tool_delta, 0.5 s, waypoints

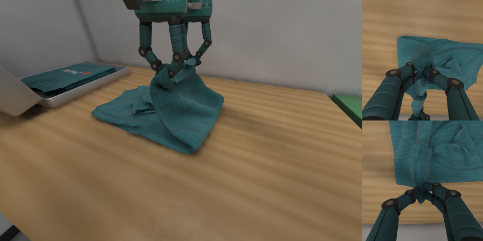R 36 89 434, 2 100 0, -92 1 39, 2, tips 0 -12 146, 12 8 147, -12 7 147. L -33 87 279, 2 100 5, -92 0 39, 0, tips 0 9 144, 12 -5 146, -12 -5 147. Base. Head -22 38. Camera 257, 0 61 79, 100 0 0

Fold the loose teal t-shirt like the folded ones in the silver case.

R500500501500500500498t500532479i500476487m500476487 L500500500t500473484i500522487m500524486 B572571500
